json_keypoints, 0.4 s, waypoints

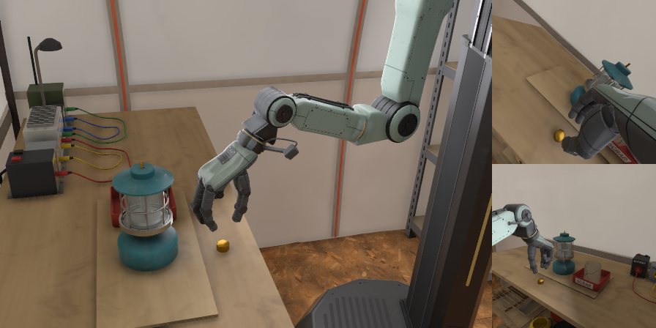R 492 257 82, -1 0 -100, 88 47 -1, 39, tips 20 27 149, 31 85 150, 8 85 150, -13 48 80. Base. Camera 406 1183 698, 4 -89 -46, -100 -6 2
{"arm": {"points": [493.2, 257.3, 201.9, 466.2, 243.0, 82.1, 518.7, 270.7, 81.7], "thumb": [19.5, 26.8, 148.9], "index": [30.5, 85.1, 150.2], "middle": [8.0, 85.4, 150.0], "ring": [-13.5, 48.5, 79.6]}, "base": [0.0, 0.0, 0.000]}

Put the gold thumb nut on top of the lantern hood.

{"arm": {"points": [493.6, 257.5, 141.6, 467.4, 243.9, 21.6, 519.8, 271.0, 21.6], "thumb": [19.6, 27.5, 148.6], "index": [30.6, 85.7, 149.8], "middle": [8.7, 85.2, 149.7], "ring": [-13.5, 48.5, 79.0]}, "base": [-0.2, 0.0, 0.000]}
